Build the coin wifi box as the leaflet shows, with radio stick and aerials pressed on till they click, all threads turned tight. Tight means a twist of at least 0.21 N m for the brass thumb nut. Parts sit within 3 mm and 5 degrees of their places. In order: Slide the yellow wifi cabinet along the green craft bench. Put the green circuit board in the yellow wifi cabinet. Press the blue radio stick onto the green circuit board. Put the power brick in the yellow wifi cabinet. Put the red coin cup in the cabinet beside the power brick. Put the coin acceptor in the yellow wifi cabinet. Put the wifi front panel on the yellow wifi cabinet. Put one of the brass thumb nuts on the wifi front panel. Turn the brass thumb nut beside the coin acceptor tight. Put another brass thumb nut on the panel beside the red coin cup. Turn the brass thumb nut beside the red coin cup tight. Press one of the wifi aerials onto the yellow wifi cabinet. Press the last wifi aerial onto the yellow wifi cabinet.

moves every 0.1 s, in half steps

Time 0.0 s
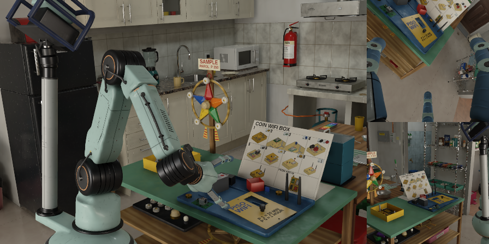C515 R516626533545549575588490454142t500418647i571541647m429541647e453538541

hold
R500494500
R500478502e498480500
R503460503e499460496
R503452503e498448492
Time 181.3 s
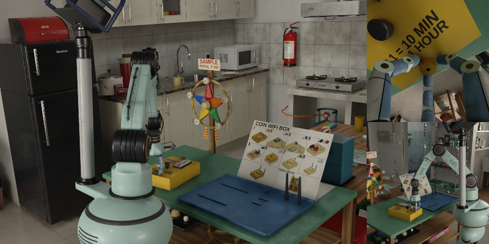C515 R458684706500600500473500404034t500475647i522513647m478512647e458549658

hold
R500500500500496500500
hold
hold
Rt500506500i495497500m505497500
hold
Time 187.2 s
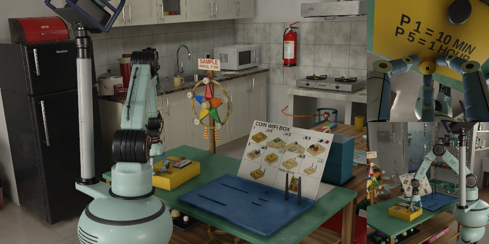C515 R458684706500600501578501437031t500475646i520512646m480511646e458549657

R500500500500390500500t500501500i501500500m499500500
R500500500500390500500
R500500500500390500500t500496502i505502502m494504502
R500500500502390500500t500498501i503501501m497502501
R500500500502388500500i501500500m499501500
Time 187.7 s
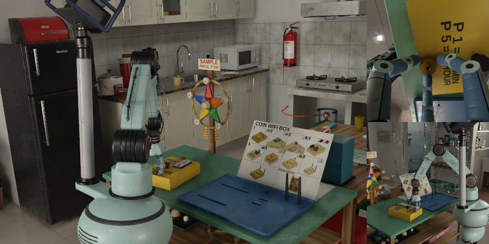C515 R458684706499600501594500534034t500475647i522512647m478512647e458549657

R500500500500390500500m500501500
R500500500500388500500
R500500500500388500500
R500500500500390500500
R500500500502392500500
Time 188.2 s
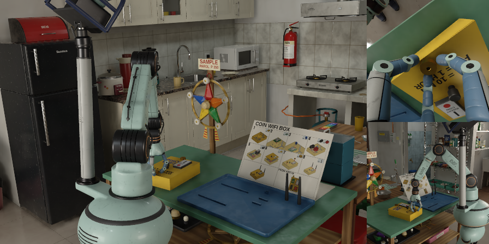C515 R458684706499600500519500598034t500475647i522512646m478513646e458549657

R500500500502390500500
R500498500500388500500
R500500500500390500500
R500500500502390500500
R500500500502388500500
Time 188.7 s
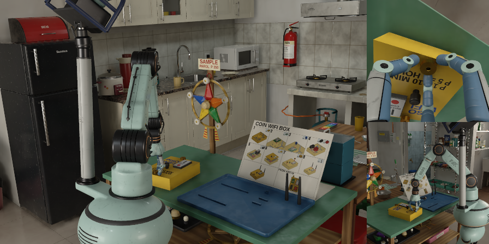C515 R458684706499600500425499566034t500475647i522512646m478513646e458549657

R500500500500388498500
R500500500500388498500
R500500502502388500500
R500498500502390500500
R500498500500390500500
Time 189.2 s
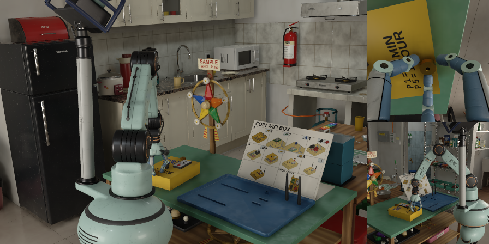C515 R458684706499600500405499469034t500475647i522512646m478513646e458549657

R500500500500390500500
R500502500500388500500
R500500500502390500500
R500500500502398500500
R500500500500436500500
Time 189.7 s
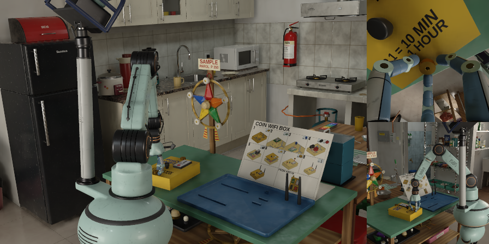C515 R458684706500600500473500404034t500475647i522512646m478513646e458549657

R500500500500478500500
hold
hold
Rt500506500i496498500m504498500
hold
Rt500506500m504497500
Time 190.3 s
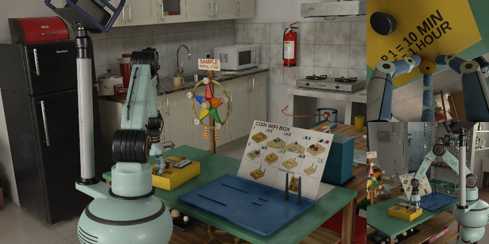C515 R458684706500600500476500403028t500479647i520511646m480512647e458549657

Rt500501499i496498500m504497500
Rt500500499i496498500m504497500
Ri496498500m500500499
Rt500505499i497499499m504498498
Rt500510497i491495496m510494495
Rt500511496i489494494m513493494
hold
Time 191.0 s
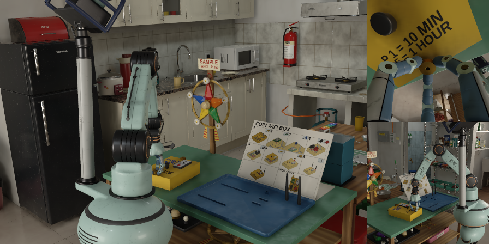C515 R458684706500600500476500403022t500481647i516509646m483510646e458549657

R500500500500524500500
R500500500500568500500
R500500500500600500500m511493495
R500498500498610500500t500510496i489494494m511492494
R500498500498612500500t500511495i487493493m513491493
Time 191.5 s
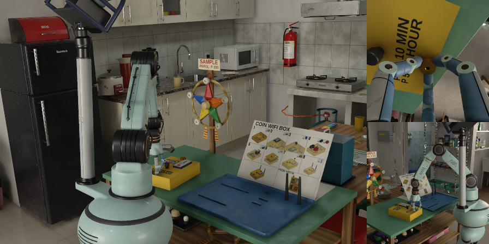C515 R458684706499600500417499444022t500481647i517509646m484510646e458549657

R500500500500612500500t500513494i485492492m514490492
R500500500500612500500i484492491m515489491
R500498500500612500500
R502498500498612500500
R502498500498610500500
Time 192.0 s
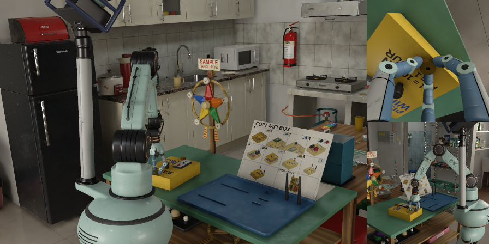C515 R458684706499600500410499543022t500482646i516509646m484510646e458549657

R500498500500612500500
R500498500500610498500
R502498500500610500500
R502498500500612500500
R502498500500610500500
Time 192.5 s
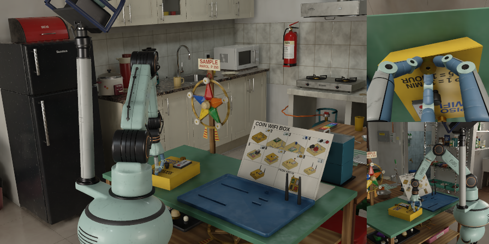C515 R458684706500600500491500600022t500481646i517509646m484510646e458549657

R500498500500612500500
R500498498500612500500i483492491m514488492
R501498498500610500500
R502498500500610500500
R502498500500612500500
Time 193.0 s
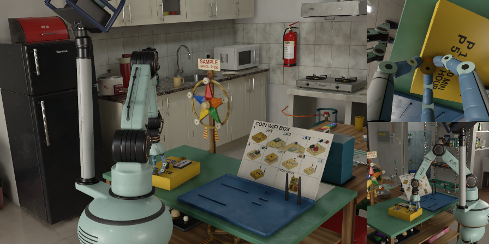C515 R458684706500600500581500558022t500481646i517509646m484510646e458549657

R501498498500610500500
R500498498500612500500
R500498498500612500500
R501498498500612500500
R501498498500610500500
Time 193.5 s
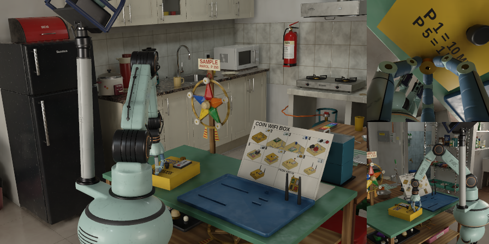C515 R458684706500600500592500460022t500481646i517509646m484509646e458549657

R500498500500610500500
R500498500500612500500
R500498498500610500500
R500498498500586500500
R500498500500542500500
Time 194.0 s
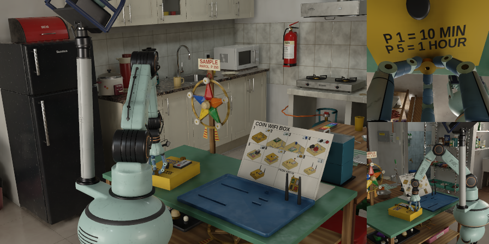C515 R458684706500600500526500403022t500481646i516509646m484509646e458549657

R500498500500510500500t500511495i486494492m511490493
Rt500509496i488495494m509492495
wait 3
R500496498
hold
hold
Rt500508497i491496495m508494496
Rt500503499i497499499m503498499
Rt500499500i501501500m499501500
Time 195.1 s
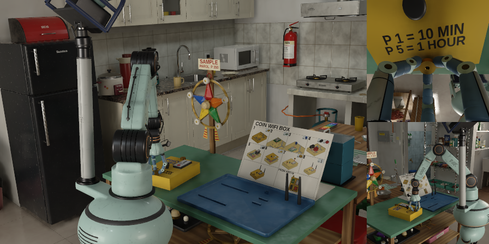C515 R458684706500600500525500403023t500480647i517509646m483510647e458549657

Rt500497500i503502500m497502500
Rt500496500i504502500m496502500
hold
hold
Ri501501500m499501500
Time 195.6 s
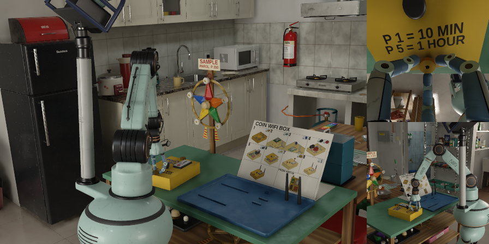C515 R458684705500600500525500403032t500475647i521511646m479512647e458549657

R500500500500494500500i501501500
R500500500500454500500
R500500500500412500500
R500500500500394500500
R500500500500392500500
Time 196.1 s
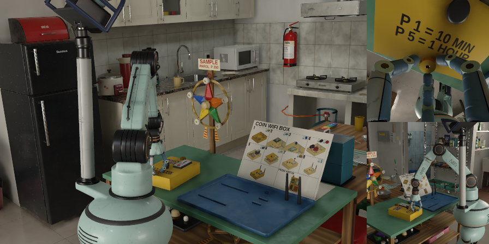C515 R458684705500600500577500437033t500475647i522512646m479512647e458549657

R500500500500390500500
R500500500500390500500
R500500500500388500500
R500500500500390500500
R500500500500390500500
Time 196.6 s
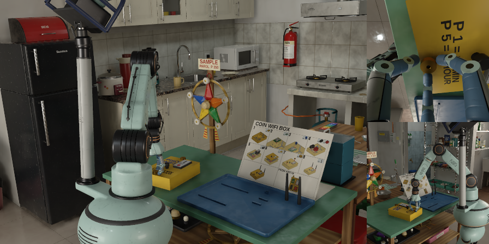C515 R458684705500600500594500534033t500475647i522512646m479512647e458549657

R500500500500388500500
R500500502502390500500
R500500502502390500500
R500500500500390500500
R500500498500390500500
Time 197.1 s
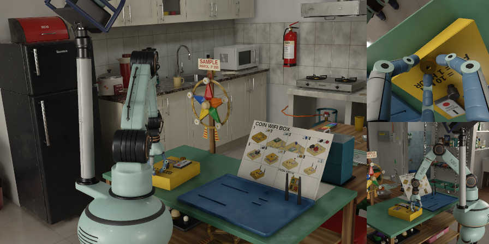C515 R458684706500600501518499598033t500475647i522512646m479512647e458549657

R500500500500390500500
R500500500500390498500
R500500500500390498500
R500500500500392500500
R500500500500390500500
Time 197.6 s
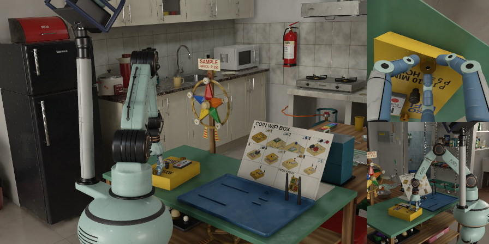C515 R458684706499600501425499566033t500475647i522512646m479512647e458549657

R500500500500390500500
R500500500500388500500
R500500500500390500500
R500500500502390500500
R500500500502390500500
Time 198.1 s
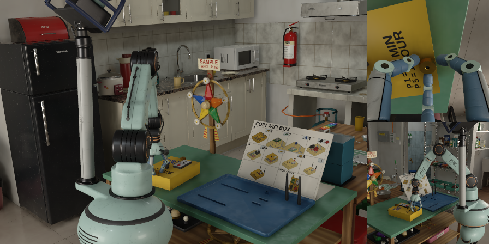C515 R458684706499600501405499469033t500475647i522512646m479512647e458549657

R500500500500388498500
R500500500500388498500
R500500500500390500500
R500500500500396500500
R500500500500436500500
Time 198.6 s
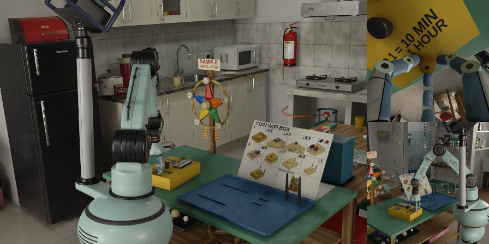C515 R458684706500600500472500404033t500475647i522512646m479512647e458549657

R500500500500478500500
hold
hold
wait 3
R500502500
hold
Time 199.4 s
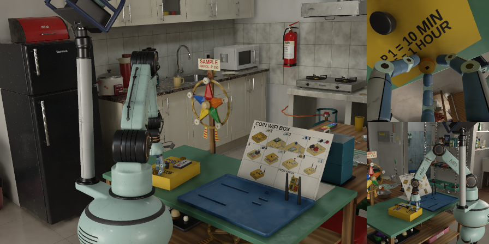C515 R458684705500600500476500403033t500475647i522512646m479512647e458549657

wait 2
Rt500506500i496498500m505497500
hold
Rt500506500i496498500m505497500
Rt500501499i496498500m505497500
Ri496498500m501500499
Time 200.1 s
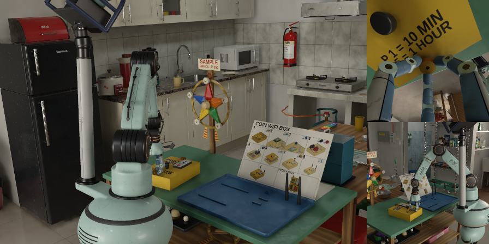C515 R458684706500600500476500403025t500479647i517510647m483510648e458549657

Rt500503499i499500500m502499499
Rt500509497i494497497m508495496
Rt500513495i489493494m514492493
R500500500
hold
R502500500500524500500
R500500500500568500500
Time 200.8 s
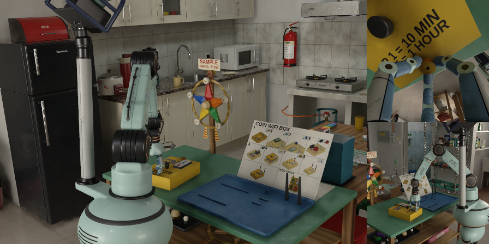C515 R458684706500600500463500407022t500481647i516509646m484510647e458549657

R500498500500600500500t500512495i489494494m513491493
R502498500500610500500t500513495i487493493m514490493
R502500500500612500500t500514494i485492492m515489491
R500500500500612500500i484491491m517488490
R500498500500608498500
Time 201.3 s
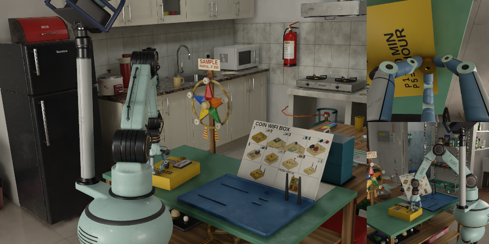C515 R458684706500600500402500483022t500481647i516509646m484510647e458549657

R500498500498610499500
R500500500500612500500
R502498500500610500500
R500498500500610500500
R500500500500612500500
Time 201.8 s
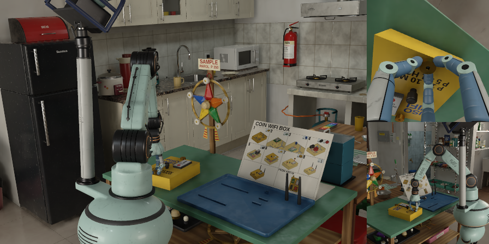C515 R458684706500600500435500576021t500481647i516509646m484510647e458549658

R500498500500612500500i484492491m515487491
R500498500500610500500
R500498500500612500500
R500498500500610500500
R500498500500610500500
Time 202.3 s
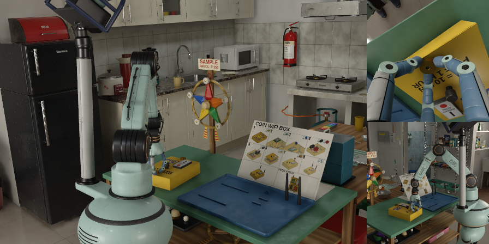C515 R458684706500600499532501595021t500481647i516509646m484510647e458549658

R500498500500610500500
R500498500500610500500
R500498500500612500500
R500498500500612500500
R500498502500610500500
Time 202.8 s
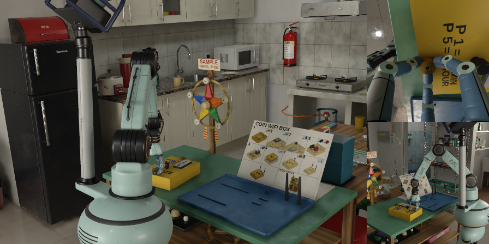C515 R458684706499600499598501521021t500481647i516510646m484509647e458549658

R500498502500612500500
R500498500500610500500
R500498500500610500500
R500498502500610500500
R500498502500612500500
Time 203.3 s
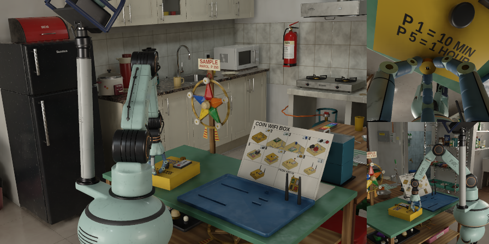C515 R458684706499600500568501426022t500481647i515510646m483509647e458549658

R500498502500610498500
R500498502500586498500
R499498502500542500500
hold
R500498502m517488490
